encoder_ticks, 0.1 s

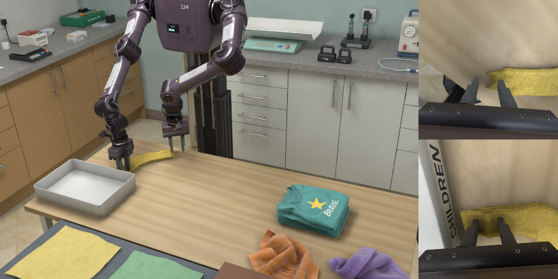R joints 61 -13 -65 4 -60 -29 -2, 574 -39 19, 0 1 -100, -100 -7 0, 36. L joints 68 24 -113 96 -60 -23 18, 359 80 30, 0 0 -100, 63 -78 0, 36. Torso joints 880. Base. Camera 1760 1062 985, -76 -45 -47, -48 88 -5
2745,1902,1304,2093,1369,1716,2026,36,2827,2326,763,3139,1369,1784,2256,36,880,0,0,2048

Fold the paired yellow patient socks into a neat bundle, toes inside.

2744,1902,1306,2092,1370,1715,2025,36,2833,2321,771,3140,1355,1791,2265,36,880,0,0,2048
